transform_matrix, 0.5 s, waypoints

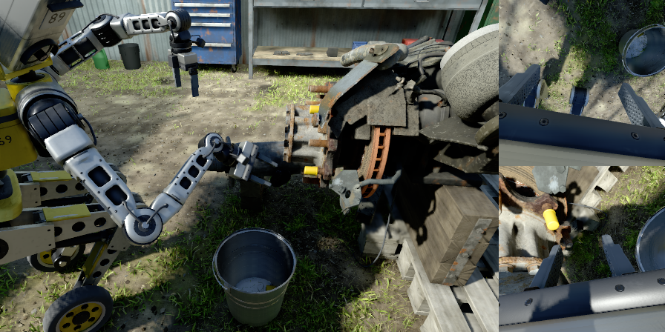R 533 -423 549, 71 -44 -55, -70 -35 -62, 55. L 461 -68 742, 0 0 -100, 0 -100 0, 110. Camera 5 -991 1096, 51 65 -56, 78 -62 0
right matrix: -0.080 -0.701 0.709 0.533 -0.823 -0.354 -0.443 -0.423 0.562 -0.619 -0.549 0.549; gripper: 0.055
left matrix: 1.000 0.001 0.001 0.461 0.001 -1.000 0.000 -0.068 0.001 0.000 -1.000 0.742; gripper: 0.110

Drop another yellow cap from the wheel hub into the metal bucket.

right matrix: -0.135 -0.585 0.799 0.650 -0.655 -0.553 -0.516 -0.388 0.744 -0.593 -0.309 0.708
left matrix: 1.000 0.001 0.000 0.461 0.001 -1.000 0.000 -0.068 0.000 0.000 -1.000 0.742
